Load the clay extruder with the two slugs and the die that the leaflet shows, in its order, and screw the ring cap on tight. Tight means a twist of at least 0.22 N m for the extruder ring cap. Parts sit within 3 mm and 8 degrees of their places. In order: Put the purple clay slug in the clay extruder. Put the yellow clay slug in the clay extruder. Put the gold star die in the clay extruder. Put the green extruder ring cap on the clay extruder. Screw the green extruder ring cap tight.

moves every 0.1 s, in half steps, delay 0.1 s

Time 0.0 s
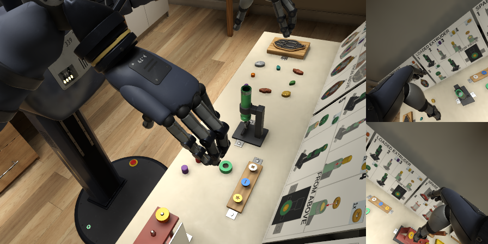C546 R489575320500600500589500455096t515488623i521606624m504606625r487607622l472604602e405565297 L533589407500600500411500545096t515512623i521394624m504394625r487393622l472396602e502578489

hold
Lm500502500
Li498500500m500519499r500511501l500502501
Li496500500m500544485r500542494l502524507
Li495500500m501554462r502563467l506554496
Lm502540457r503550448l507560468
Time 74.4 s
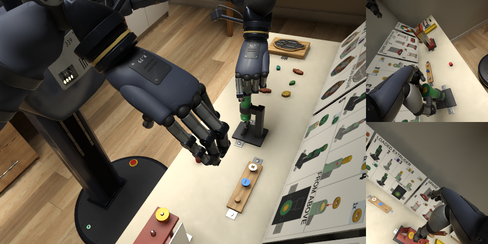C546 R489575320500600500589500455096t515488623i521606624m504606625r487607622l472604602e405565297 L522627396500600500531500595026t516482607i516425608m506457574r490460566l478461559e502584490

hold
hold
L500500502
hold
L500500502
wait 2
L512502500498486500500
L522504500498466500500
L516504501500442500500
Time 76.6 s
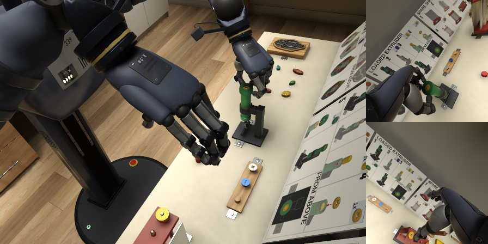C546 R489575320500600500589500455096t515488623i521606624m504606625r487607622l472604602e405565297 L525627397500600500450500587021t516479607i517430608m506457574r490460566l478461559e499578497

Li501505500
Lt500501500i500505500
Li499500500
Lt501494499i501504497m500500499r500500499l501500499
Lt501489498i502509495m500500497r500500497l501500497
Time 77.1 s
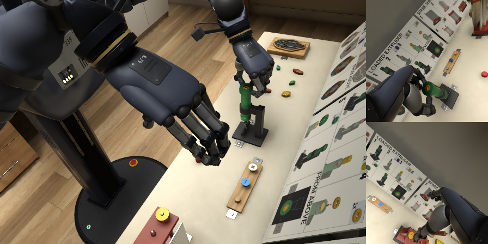C546 R489575320500600500589500455096t515488623i521606624m504606625r487607622l472604602e405565297 L525627396500600500450500587021t516482606i517435608m506457574r490460566l478461559e500578497

Lt501487497i502512494
Lt501487496i503515493m500500497r500500497l501500497
Lt501485495i503517491m500500497r500500497
Lt501484494i504518490m500500497l500499498
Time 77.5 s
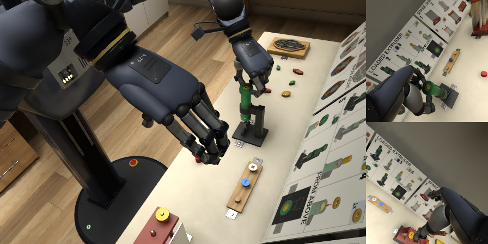C546 R489575321500600500589500455096t515488623i521606624m504606625r487607622l472604602e405565297 L525627397500600500450500587018t517478607i517434608m506457571r490460563l479461556e499578497

Lm500500497r500500497l500500498
Lm500500497l500500498
L498500498500500500500t500484493m500500497r500499497l500499498
hold
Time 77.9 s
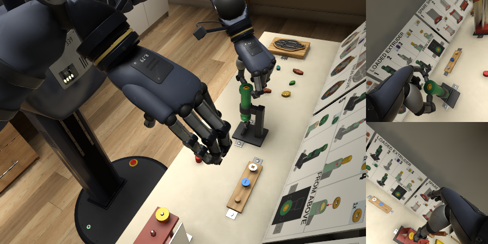C546 R489575321500600500589500455096t515488623i521606624m504606625r487607622l472604602e405565297 L526627397500600500449500586018t518478608i526434609m507456567r490460559l479460553e499577497

Lt500484492m500499497r500499498l500499499
hold
Lt501484492r500499499l500499499
L498500500500500500500
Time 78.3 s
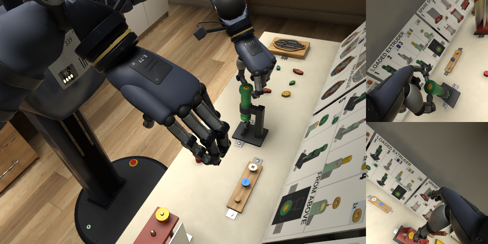C546 R489575320500600500589500455096t515488623i521606624m504606625r487607622l472604602e405565297 L527627397500600500448500586018t518478608i527434609m507456563r490459557l478459552e499577497

hold
Lt502484492i494519489r500499499
hold
L500500500500500500500
